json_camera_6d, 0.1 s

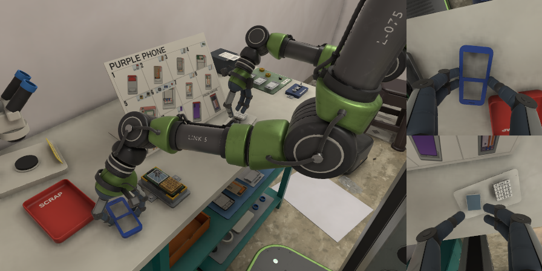R 112 -85 1005, -5 80 60, 70 -40 60, 33, tips 0 -26 145, 12 24 147, -12 24 147. L -194 191 711, -5 80 60, -81 32 -49, 44, tips 0 30 144, 12 -31 146, -12 -31 146. Base. Camera 612, 5 -80 -60
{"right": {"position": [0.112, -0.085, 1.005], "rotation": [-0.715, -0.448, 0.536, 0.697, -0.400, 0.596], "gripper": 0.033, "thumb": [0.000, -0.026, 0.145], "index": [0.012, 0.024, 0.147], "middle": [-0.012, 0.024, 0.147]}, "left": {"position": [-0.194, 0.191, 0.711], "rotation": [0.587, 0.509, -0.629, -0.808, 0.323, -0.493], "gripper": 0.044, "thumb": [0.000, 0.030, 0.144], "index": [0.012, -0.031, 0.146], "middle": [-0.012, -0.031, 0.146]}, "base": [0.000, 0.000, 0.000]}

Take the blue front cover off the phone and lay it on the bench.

{"right": {"position": [0.112, -0.085, 1.005], "rotation": [-0.715, -0.448, 0.536, 0.697, -0.399, 0.596], "gripper": 0.033, "thumb": [0.000, -0.026, 0.145], "index": [0.012, 0.025, 0.147], "middle": [-0.012, 0.025, 0.147]}, "left": {"position": [-0.194, 0.197, 0.716], "rotation": [0.585, 0.513, -0.628, -0.809, 0.322, -0.491], "gripper": 0.029, "thumb": [0.000, 0.007, 0.135], "index": [0.012, -0.011, 0.140], "middle": [-0.012, -0.010, 0.140]}, "base": [0.000, 0.000, 0.000]}
